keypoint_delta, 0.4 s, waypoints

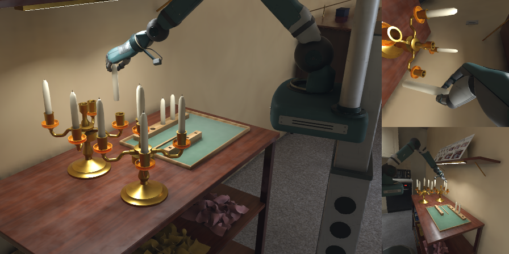R -270 401 1441, -33 69 65, -89 0 -46, 5, tips 15 32 124, 16 60 126, 7 44 63. Base. Camera 1503, 1 40 92, 100 -2 0

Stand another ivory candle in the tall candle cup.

R443445399470500485482500484t501511497i502490497m500500500 B500500500
